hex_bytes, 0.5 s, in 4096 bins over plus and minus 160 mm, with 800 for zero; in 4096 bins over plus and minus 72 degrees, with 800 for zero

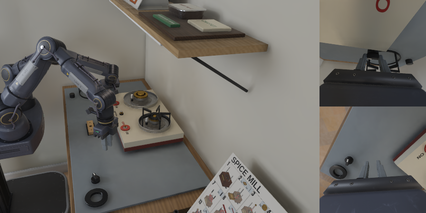R -193 714 897, 0 100 0, 44 0 90, 22. L -295 753 1488, -26 81 53, -90 0 -43, 35. Base. Camera 827, 2 50 87, 100 -4 0

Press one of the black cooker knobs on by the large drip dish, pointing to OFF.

71B38E97E7FE7F7A70CCD86B8628227D18087C0C3B800800800
